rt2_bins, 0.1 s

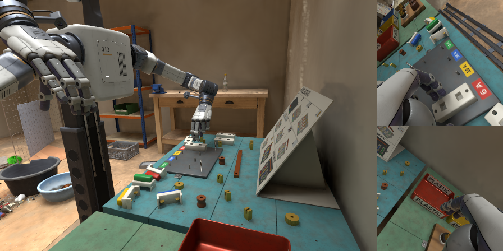R 384 -431 1090, 0 0 -100, 100 0 0, 96, tips 15 -12 123, 21 106 124, 4 106 125, -13 107 122, -28 104 102. L 434 120 866, -1 0 -100, -2 100 0, 46, tips 15 -16 125, 24 -77 126, 7 -77 125, -10 -40 65, -22 -40 57. Base. Camera 734 -684 1138, -38 89 -25, 92 38 -5

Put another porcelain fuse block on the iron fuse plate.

0 128 128 128 128 128 128 0 128 128 128 128 128 128 128 128 128 128 128 128 128 128 128 136 148 128 128 128 127 133 128 128 128 128 128 128 128 128 128 128 128 128 128 129 129 128 128 128
